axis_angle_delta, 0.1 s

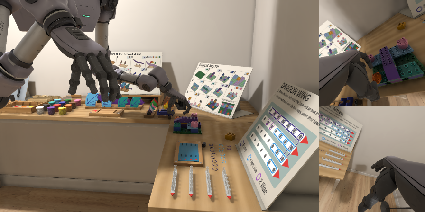R 450 -330 307, 0 0 -100, 100 0 0, 96, tips 15 -12 123, 26 105 124, 5 106 125, -16 106 122, -40 102 103. L 325 399 53, 0 1 -100, -79 -62 0, 24, tips 15 -19 109, 23 -73 109, 5 -43 74, -11 -40 66, -27 -37 59. Base. Camera 838 -745 414, -46 85 -25, 88 48 -1

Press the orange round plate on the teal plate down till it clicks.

right position: 0.0 0.0 0.0; thumb: 0.0 0.0 0.0; index: 0.0 0.0 0.0; middle: 0.0 0.0 0.0; ring: 0.0 0.0 0.0
left position: 0.5 0.6 0.8; rotation: 0.23 -0.14 0.96 9.3; gripper: 2.4; thumb: 0.0 0.0 0.0; index: 0.1 0.0 0.0; middle: 0.0 0.0 0.0; ring: 0.0 0.0 -0.1; little: 0.0 0.0 0.0
base: 0.0 0.0 0.0
